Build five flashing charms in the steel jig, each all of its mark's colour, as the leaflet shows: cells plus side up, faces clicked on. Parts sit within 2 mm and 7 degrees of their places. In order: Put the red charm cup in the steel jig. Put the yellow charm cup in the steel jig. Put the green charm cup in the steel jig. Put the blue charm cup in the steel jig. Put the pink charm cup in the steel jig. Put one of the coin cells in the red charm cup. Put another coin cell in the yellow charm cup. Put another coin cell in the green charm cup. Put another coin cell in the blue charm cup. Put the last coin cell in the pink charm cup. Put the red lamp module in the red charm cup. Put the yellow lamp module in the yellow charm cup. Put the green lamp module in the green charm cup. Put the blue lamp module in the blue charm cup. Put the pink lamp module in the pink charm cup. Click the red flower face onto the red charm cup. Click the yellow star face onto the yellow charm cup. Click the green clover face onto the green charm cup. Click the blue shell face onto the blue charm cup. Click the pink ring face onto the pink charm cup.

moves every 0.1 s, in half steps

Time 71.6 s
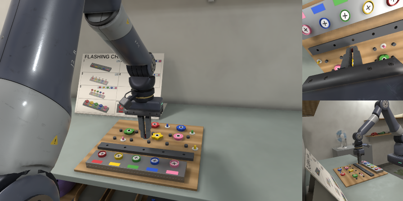C521 R489596400499600500404499527007e468477340

R415494469
R411500467498500501500
R412500466
R421502470
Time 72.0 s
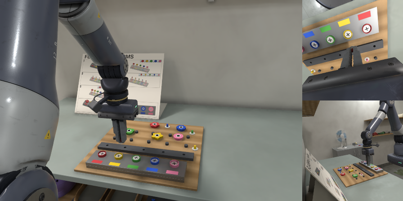C521 R468595393500600500404500527007e460473336

R429506473
R448512481
R466516487
R484512493
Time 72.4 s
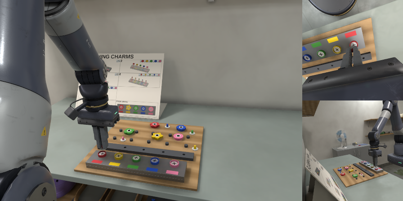C521 R456597388500600500404500527007e454472335

hold
hold
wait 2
R502506499
R502514499
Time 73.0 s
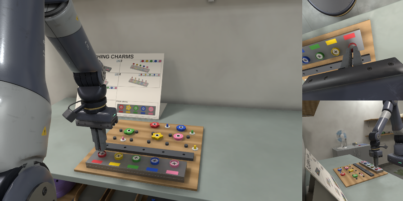C521 R455598388499600500404499527007e454472335

R502516499
R502512499
hold
hold
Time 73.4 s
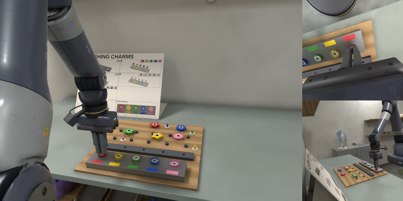C521 R455601388499600499404499527007e454474337

R500500500500500500510
hold
hold
R502498499
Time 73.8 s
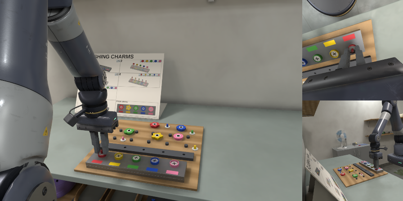C521 R455601388499600499404499527017e454474338

hold
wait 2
R502484499
R506470498
R527464501
